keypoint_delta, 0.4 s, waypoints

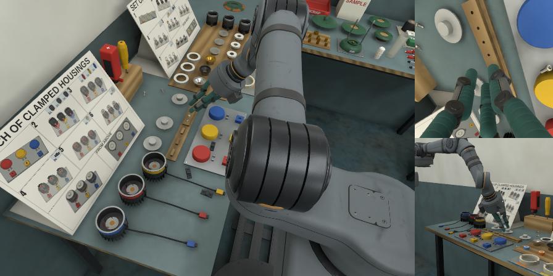R 22 659 659, -54 84 9, 84 52 13, 19. Base. Camera 1521, 8 78 62, 99 -10 0

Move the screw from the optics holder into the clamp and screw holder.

R501493500541520545543494571 B500500500
